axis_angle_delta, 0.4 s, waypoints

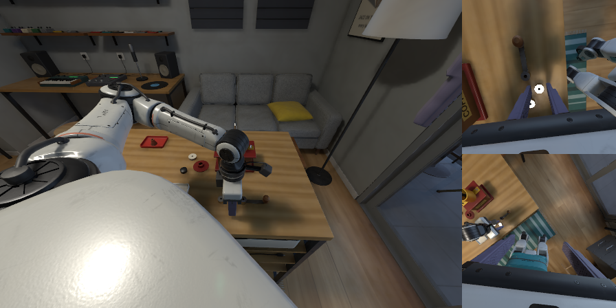R 370 -40 435, 0 0 -100, 0 -100 0, 128. L 315 257 27, 0 0 -100, -70 -72 0, 40. Base. Head 47 42. Camera 127 61 506, 51 54 -67, 73 -68 0

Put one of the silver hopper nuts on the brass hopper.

right position: 0.0 0.0 0.0
left position: 0.0 -0.1 -0.1; rotation: -0.38 -0.92 -0.07 0.1; gripper: 0.0
base: 0.0 0.0 0.0
